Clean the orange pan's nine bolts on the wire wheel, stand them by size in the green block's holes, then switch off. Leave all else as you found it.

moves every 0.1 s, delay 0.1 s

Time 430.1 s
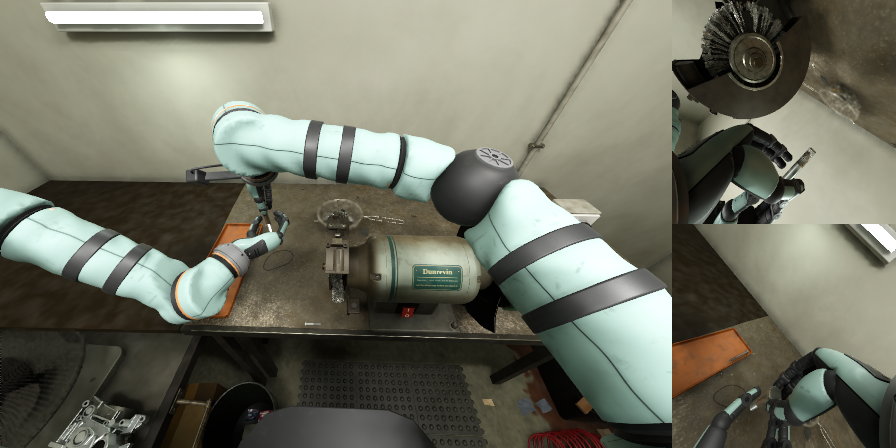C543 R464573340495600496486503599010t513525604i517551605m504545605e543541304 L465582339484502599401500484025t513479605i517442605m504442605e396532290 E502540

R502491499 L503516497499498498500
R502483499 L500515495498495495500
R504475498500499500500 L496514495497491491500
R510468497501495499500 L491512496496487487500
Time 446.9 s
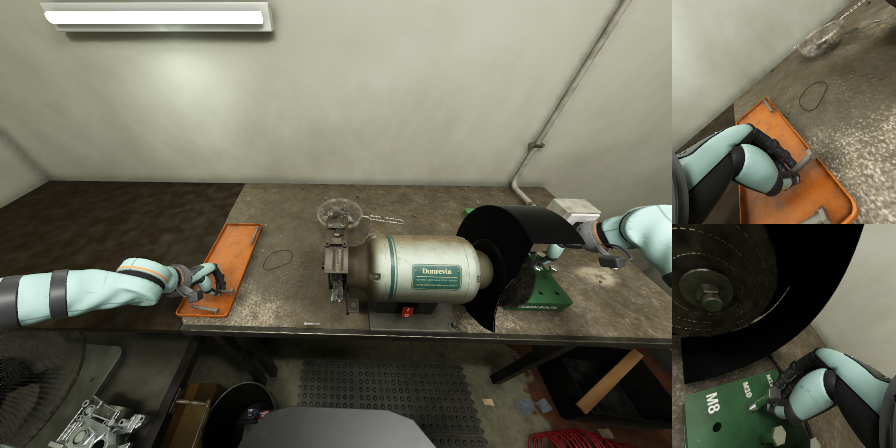C543 R621611333492599493451502587009t513526604i518551605m503544605e631580246 L427629325516599496496497400004t513470604i518454605m503453605e371552259 E502540

L503506499e501494502
L501504500e500495500
Le499497497
L500501499
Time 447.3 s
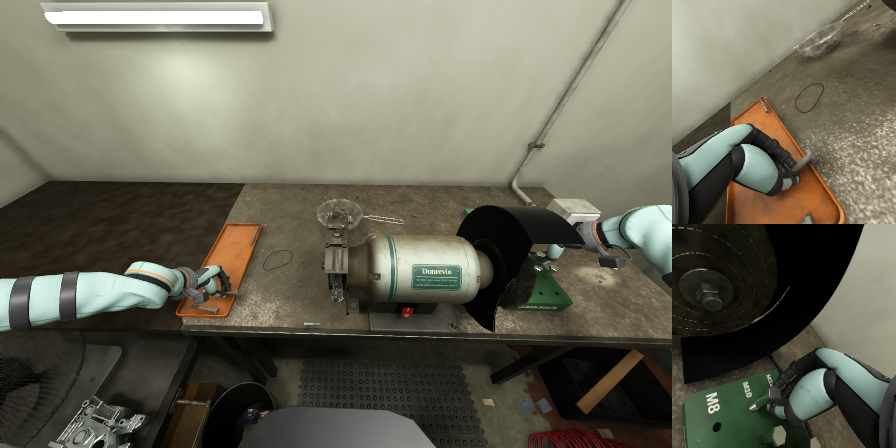C543 R621611333492599493451502587009t513526604i518551605m503544605e631580246 L429631325519598496497497400004t513470604i518454605m503453604e372553261 E502540

hold
hold
hold
hold
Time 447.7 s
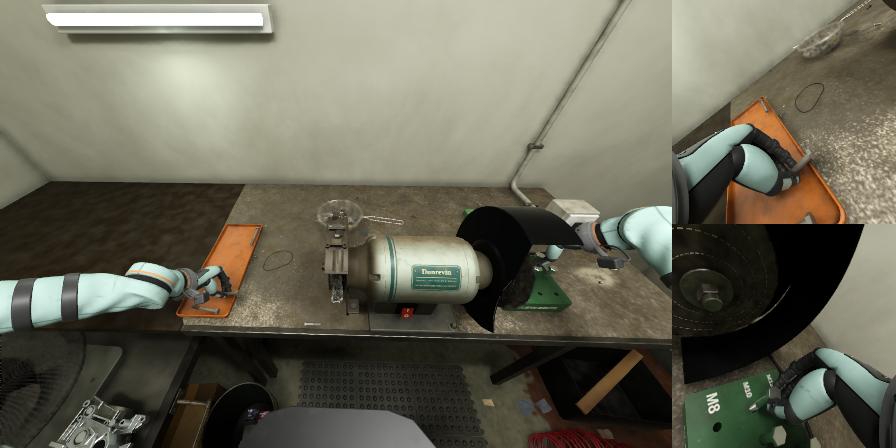C543 R621611334492599493451502587009t513526604i518551605m503544605e631580246 L429632325519598496497497400004t513470604i518454605m503453604e372554261 E502540

hold
hold
hold
hold
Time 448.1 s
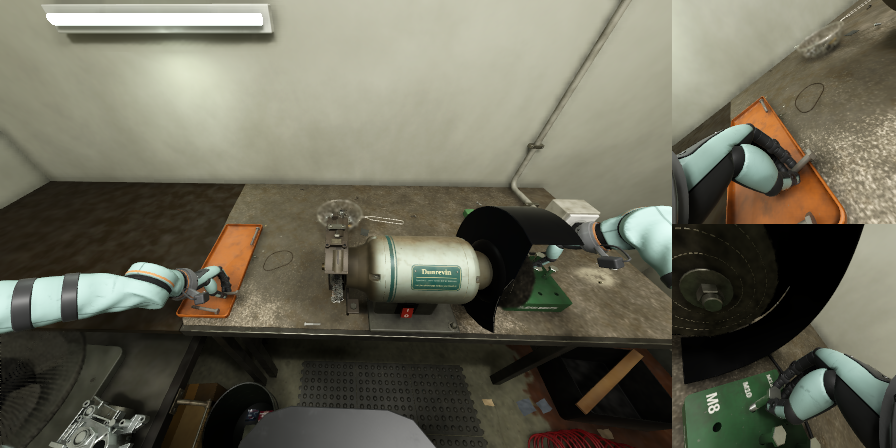C543 R621611334492599493451502587009t513526604i518551605m503544605e631580246 L429632325519598496497497400004t513470604i518454605m503453604e372554261 E502540

hold
hold
hold
hold
